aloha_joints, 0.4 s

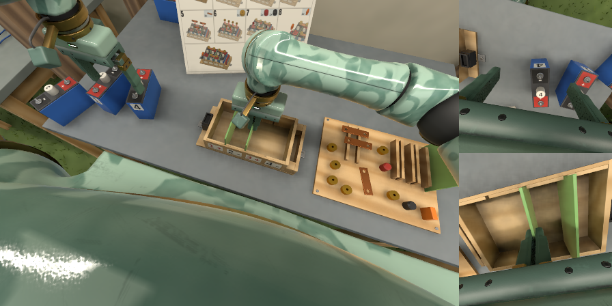R joints 81 6 -89 98 111 -112 128, 382 41 74, 0 0 -100, -1 100 0, 3. L joints 53 86 -42 132 130 -117 84, 330 369 174, 0 0 -100, 0 100 0, 110. Torso joints 345. Base. Head 19 68. Camera 118 19 498, 36 12 -92, 32 -95 0
[0.933, 1.501, -0.736, 2.308, 2.274, -2.042, 1.470, 1.00, 1.406, 0.113, -1.548, 1.718, 1.936, -1.952, 2.228, 0.03, 0.345, 0.000, 0.000, 0.000, 0.329, 1.179]

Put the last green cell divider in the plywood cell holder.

[0.934, 1.501, -0.736, 2.308, 2.274, -2.043, 1.471, 1.00, 1.408, 0.116, -1.549, 1.720, 1.937, -1.952, 2.227, 0.20, 0.345, 0.000, 0.000, 0.000, 0.329, 1.179]
